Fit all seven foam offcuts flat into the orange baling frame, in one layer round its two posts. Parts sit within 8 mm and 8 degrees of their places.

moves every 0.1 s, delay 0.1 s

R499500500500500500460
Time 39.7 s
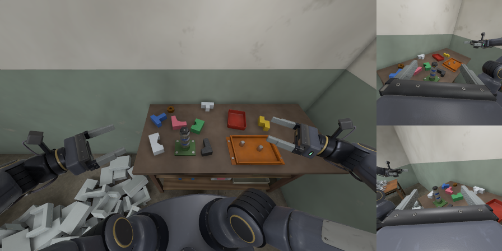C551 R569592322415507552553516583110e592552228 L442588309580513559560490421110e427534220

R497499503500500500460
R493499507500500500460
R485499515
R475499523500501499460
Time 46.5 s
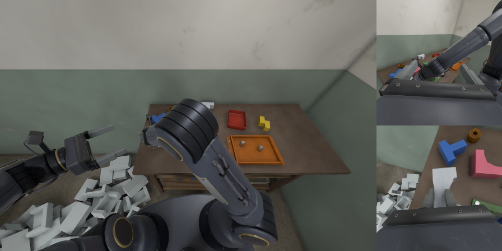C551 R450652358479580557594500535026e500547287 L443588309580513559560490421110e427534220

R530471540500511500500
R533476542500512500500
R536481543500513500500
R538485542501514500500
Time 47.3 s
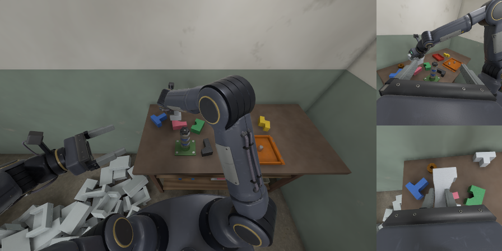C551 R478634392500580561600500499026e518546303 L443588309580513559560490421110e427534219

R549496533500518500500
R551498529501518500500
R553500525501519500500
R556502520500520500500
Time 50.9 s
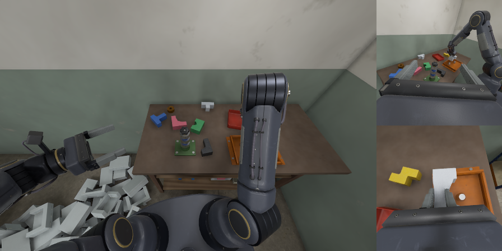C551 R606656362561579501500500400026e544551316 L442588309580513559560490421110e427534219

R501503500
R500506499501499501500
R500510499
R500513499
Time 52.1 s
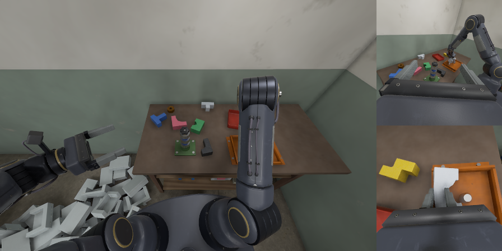C551 R606665363559580503505501400026e544556322 L442588309580513559560490421110e427534220

hold
hold
R500496500
R499490499
R499483498e499489490
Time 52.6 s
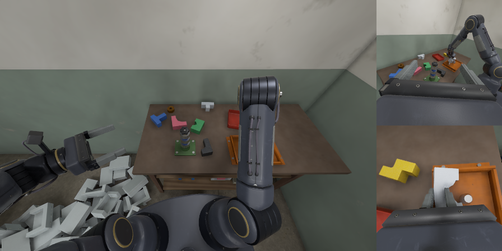C551 R607665363559580503505501400026e544556322 L442588309580513559560490421110e427534220

R499480497
R499481497
R499486497
R500492498
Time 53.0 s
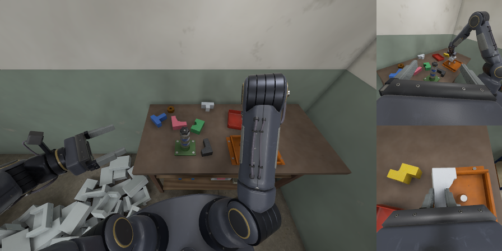C551 R606658362559581504505501400026e544551317 L442588309580513559560490421110e427534220

hold
R500499499
hold
R500499498499500500500
R500501496494502500500
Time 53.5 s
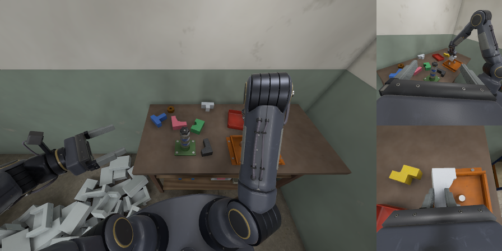C551 R606656361559581504505501400026e545550315 L442588309580513559560490421110e427534219

R501504493489504501500
R501505491487505501500
R501505491487505502500
R500507494492503501500
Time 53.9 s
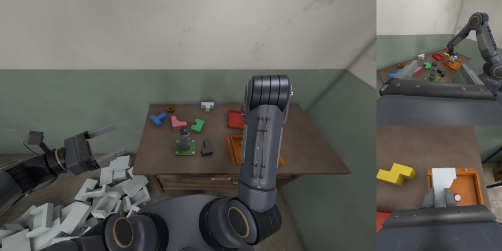C551 R606658359558581488500486401026e547553318 L442588309580513559560490421110e427534219

R500509497
R500512498e505507506
R501512499e508507505
R501512499
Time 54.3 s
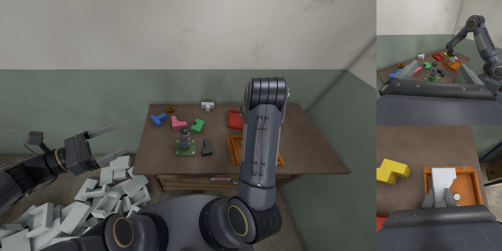C551 R606662358557580483498481402026e549556321 L442588309580513559560490421110e427534219

R501510500
R501507500
R502504500500500500512
hold
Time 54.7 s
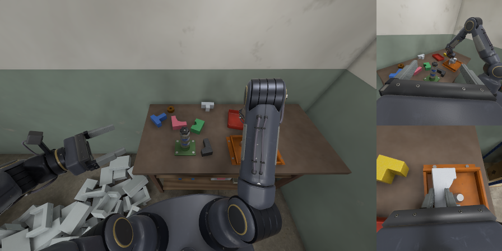C551 R607666358557580483498481402026e550559323 L442588309580513559560490421110e427534219

hold
hold
hold
hold
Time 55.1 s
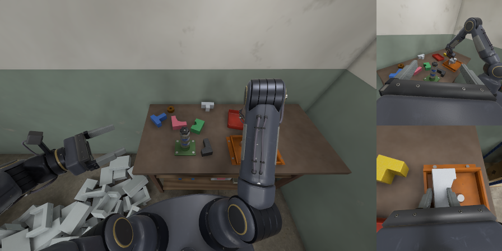C551 R607666358557580483498481402038e550559324 L442588309580513559560490421110e427534219

R500499499501500500500
R499498499505500499500
R499496500510499498500
R499495500513498497500
R499495500513498497500
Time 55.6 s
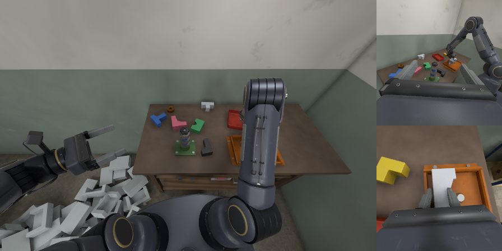C551 R607666358559580489498488401038e548557322 L442588309580513559560490421110e427534219

R499497503508498498500
R500498507
R501499509
R500500508
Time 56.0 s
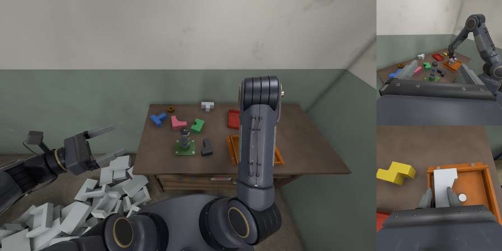C551 R607665360561579500501500400038e545555321 L442588309580513559560490421110e427534219

R500499505
R500499502
R500499498
R500500496
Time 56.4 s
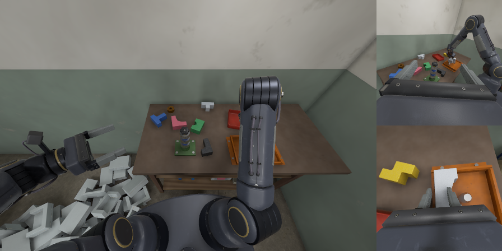C551 R607665362561579500501499400038e545556322 L442588309580513559560490421110e427534219

hold
hold
hold
R500494499
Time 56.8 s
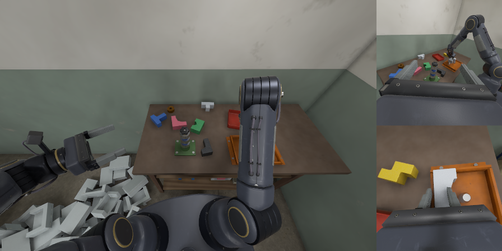C551 R606665362561579500501500400038e545556322 L442588309580513559560490421110e427534219

R499487499500500500516
R494479505500496500500
R487475512501492500500
R478479520501486499500
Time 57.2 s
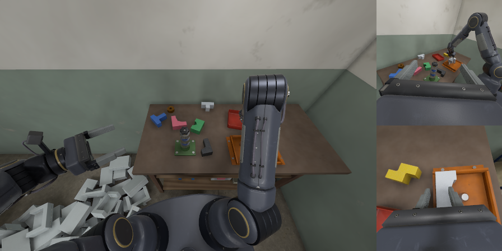C551 R605659363561579502504500400053e545553318 L442588309580513559560490421110e427534219

R471485527500482499500
R468491530500481498500
R468492531501480498500
R467494531501480499500e486500499
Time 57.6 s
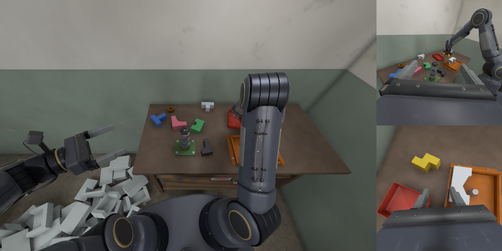C551 R593653375560578518529500404054e542549314 L442588309580513559560490421110e427534219

R467495531501480499500
R467496530501480499500
R468497530501480499500
R467497530501480499500
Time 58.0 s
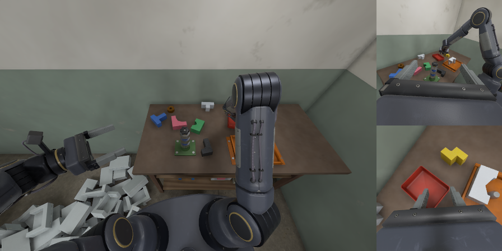C551 R579651388553577535555500416054e538549314 L443588309580513559560490421110e427534219

R466498530501480499500
R465498530502480499500
R467499529502480499500
R466499530502479499500
